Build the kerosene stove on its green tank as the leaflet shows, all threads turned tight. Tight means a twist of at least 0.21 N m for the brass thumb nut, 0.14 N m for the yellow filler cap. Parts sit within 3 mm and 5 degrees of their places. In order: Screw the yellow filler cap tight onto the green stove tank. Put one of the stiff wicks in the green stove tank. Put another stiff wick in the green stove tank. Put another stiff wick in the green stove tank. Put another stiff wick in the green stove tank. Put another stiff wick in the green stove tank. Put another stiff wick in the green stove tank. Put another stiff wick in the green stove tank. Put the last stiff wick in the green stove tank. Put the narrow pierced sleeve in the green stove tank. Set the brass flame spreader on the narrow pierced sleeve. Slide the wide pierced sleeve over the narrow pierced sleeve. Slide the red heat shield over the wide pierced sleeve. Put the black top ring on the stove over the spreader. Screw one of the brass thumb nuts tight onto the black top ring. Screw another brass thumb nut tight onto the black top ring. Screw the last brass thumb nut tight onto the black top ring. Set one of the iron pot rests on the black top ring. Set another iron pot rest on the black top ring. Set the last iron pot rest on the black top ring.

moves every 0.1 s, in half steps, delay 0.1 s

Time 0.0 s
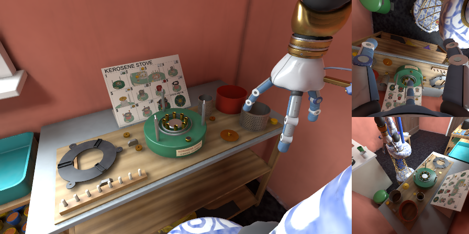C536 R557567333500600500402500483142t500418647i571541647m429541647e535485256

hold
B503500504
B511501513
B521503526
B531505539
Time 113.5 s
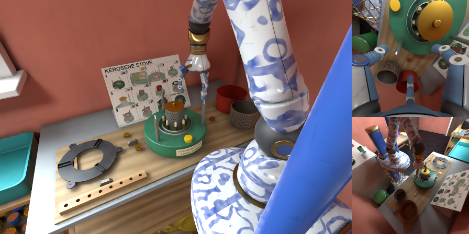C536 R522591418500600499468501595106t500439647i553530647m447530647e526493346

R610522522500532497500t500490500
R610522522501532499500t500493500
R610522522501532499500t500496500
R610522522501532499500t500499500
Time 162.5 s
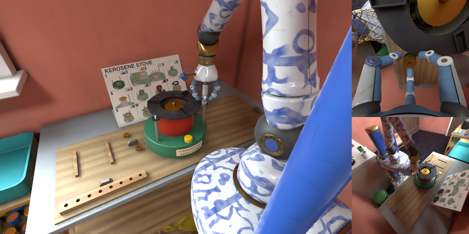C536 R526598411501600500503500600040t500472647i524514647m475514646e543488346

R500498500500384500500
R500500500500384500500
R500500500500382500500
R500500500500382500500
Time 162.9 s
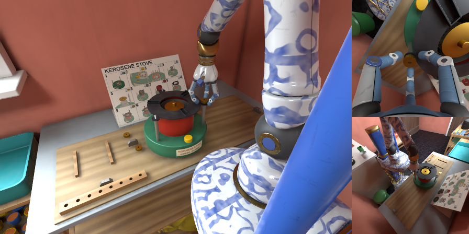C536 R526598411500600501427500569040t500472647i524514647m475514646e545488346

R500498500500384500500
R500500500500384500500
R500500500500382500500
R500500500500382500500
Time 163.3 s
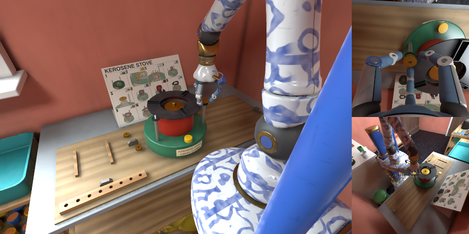C536 R526598411500600500400500502040t500472647i524514647m475514646e546488347

R500498500500384500500
R500500500500384500500
R500500500500384500500t500506500i495497500m504498500
R500500500500382500500t500511500i490494500m509495500
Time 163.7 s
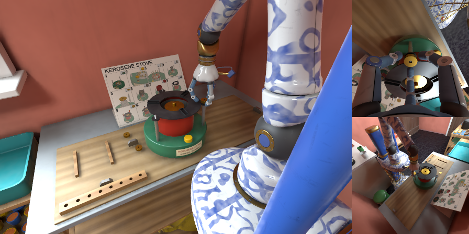C536 R526598411500600500440500420040t500472647i524514647m475514646e548488348

R500500500500408500500t500511500m510495500
R500500500500452500500t500503499i495497498m504498499
Rt500505497i492495495m506496496
Rt500507495i489492493m509495494
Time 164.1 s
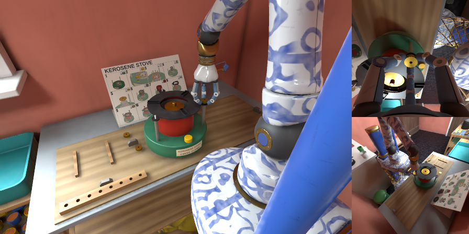C536 R526598411500600499498499400024t500480647i518511648m483510647e548488348

Rt500506497i492494495m506497497
R500498500500526500500i492494496
R500496500500570500500m505498498
R500496500500604500500
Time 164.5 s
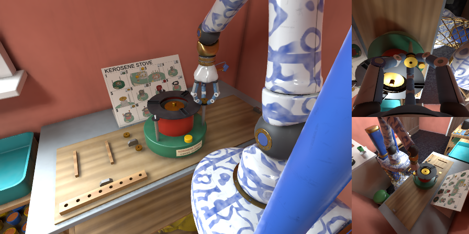C536 R526598411500600499492499400023t500481646i518511646m484509645e548488348

R500498500501614499500i491494496m506497498
R500498500501618499500t500507497i489493495m507497497
R500498500500618500500t500508497i488492494m508496496
R500498500500618500500t500509496i487492493m508496496
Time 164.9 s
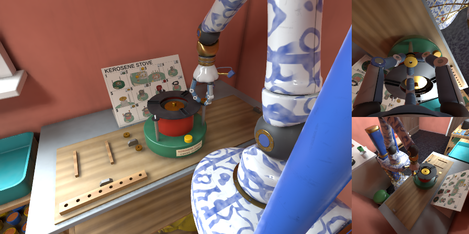C536 R526598411500600500425500434023t500480646i518510646m484509645e547488348

R500498500500618500500i487493493
R499498499500616500500e487500493
R499498499500618500500
R499498499500616500500
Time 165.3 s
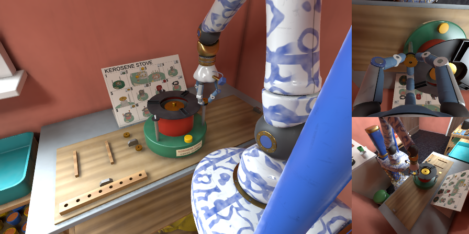C536 R527598411500600500401500513022t500480646i518509646m484509645e546488347

R499496499500618500500
R497496500500618500500
R497498500500618500500
R497498500501618501500i489493494m509497496
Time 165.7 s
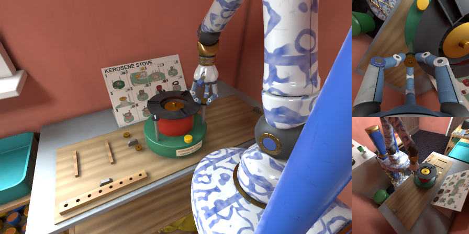C536 R527598411501600500443500582022t500480646i517510646m483508645e544488346

R497496500501616501500
R497496500500618500500
R497498500500618500500
R499496501501616501500
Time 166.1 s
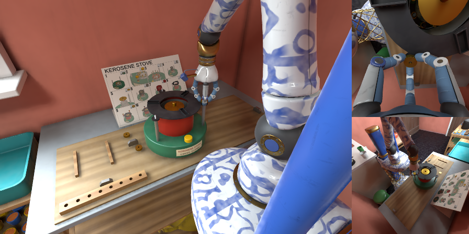C536 R527598411501600500524500597023t500480646i517510646m483509645e543488346

R499496501501616501500i490491494
R497498503500618500500e483500495
R497496503500618500500
R497496503500618500500
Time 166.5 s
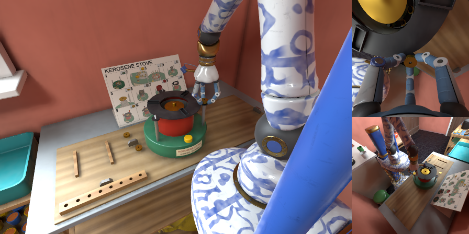C536 R527598411501600500588500547022t500481646i517510646m483509645e540488345

R499496501500618500500
R499498501501618499500
R500498503501616499500
R500496503500616500500t500504498i494495497m505497498
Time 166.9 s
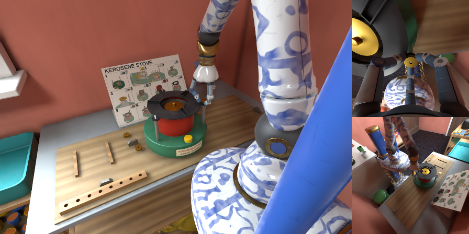C536 R526598411501600500594499466023t500481645i517510646m484510645e538489345

R500496503500618500500t500499500i499500500m499500500e477504493
R500498503500592500500i500501500
R500498500501548499500t500498500i501501500m498500500
Rt500498500i501501499m498501500
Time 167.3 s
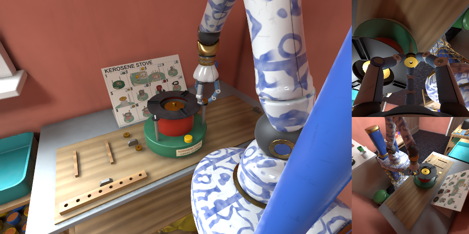C536 R526598412500600500543500410025t500480646i519510647m482511646e534490344

Rt500497500i502502499m498501500
Rt500494500i505504499m495503500
Rt500494501i504503501m495503501
R500500500500478500500i503502501
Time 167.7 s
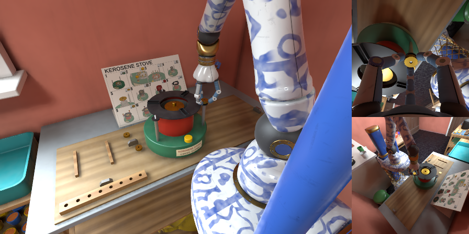C536 R526598411501600501537500407031t500477646i521512646m480512646e533490343

R500500500500434500500
R500500500500400500500
R501500501500386500500t500499500
R500498500500382500500m499500500
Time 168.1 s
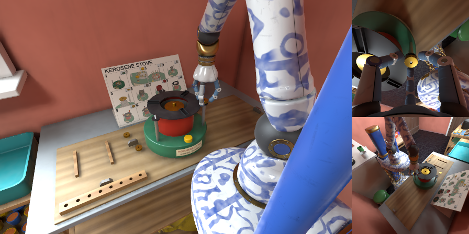C536 R526598411501600501570500429039t500472647i524514647m476514646e535489344

R500498500500382500500
R501500499500384500500
R500500500500384500500
R500500500500382500500
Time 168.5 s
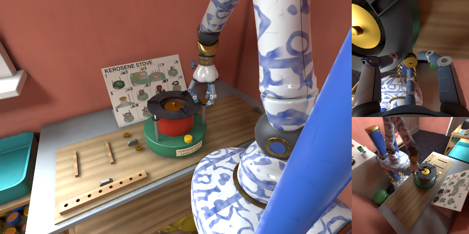C536 R526598411501600501600499505040t500472647i524514647m476514647e539488345

R500498500500382500500
R500500500500384500500
R501500501500384500500
R501500501499384499500
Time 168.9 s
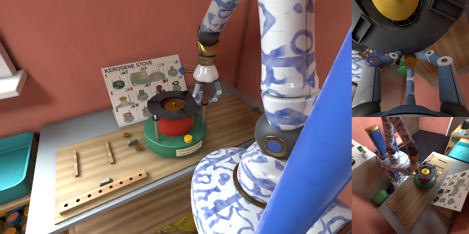C536 R526598411501600501563499578040t500471647i524514647m475514647e542488345

R500498500499382499500
R500498500500382500500
R500500500499384501500
R500500500500382500500
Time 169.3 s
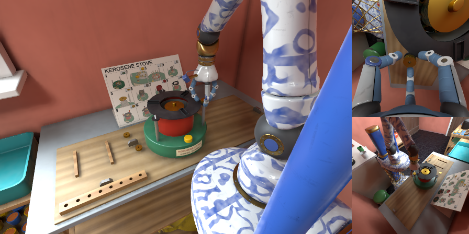C536 R526598411501600501484499599040t500471647i524514647m475514647e543488346

R500500500500382500500
R500500500500384500500
R501500501500384500500
R500500500500382500500
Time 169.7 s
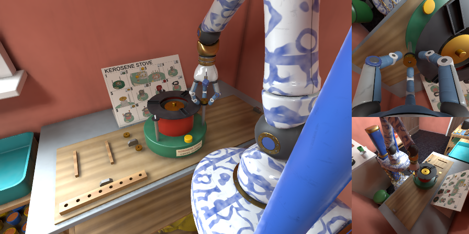C536 R526598411500600500416500554040t500471647i524514647m475514647e545488347

R500498500500382500500
R500498500500382500500
R500500500500384500500
R500500500500384500500
